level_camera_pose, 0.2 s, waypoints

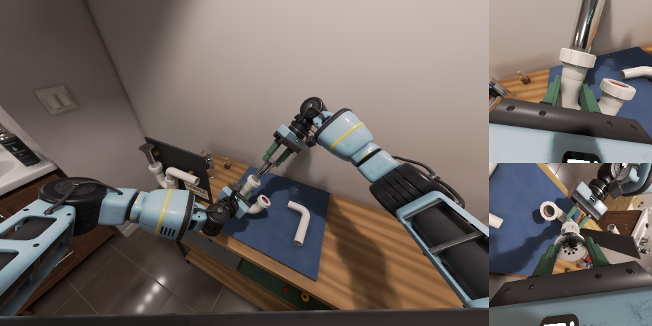R 99 367 457, -58 78 -21, -72 -62 -31, 56. L 10 491 432, 46 31 83, 72 42 -55, 35. Base. Camera 1447, 0 64 77, 100 0 0
R525592364442578479428438469056 L502623358546531583572542445035 B500500500

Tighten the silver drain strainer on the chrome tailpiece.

R525592364441578478420440501046 L502623358546530583572542445025
